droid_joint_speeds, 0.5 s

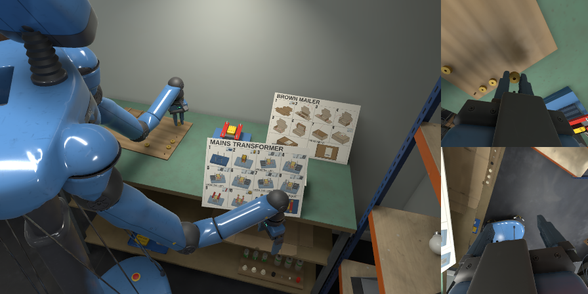R joints 3 27 81 0 -108 -3, 590 -241 921, 0 0 -100, 0 -100 0, 94. L joints 40 29 81 2 -112 51, 478 546 944, 1 -3 -100, 100 1 1, 23. Torso joints 723. Base. Camera 140 -765 1936, 31 69 -65, 92 -38 4

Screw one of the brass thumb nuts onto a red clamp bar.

[0.00, 0.00, 0.00, 0.00, 0.00, 0.00, 0.00, -0.01, 0.17, -0.16, 0.08, 0.02, 1.44, 1.00, 0.000, 0.000, 0.000, 0.000]
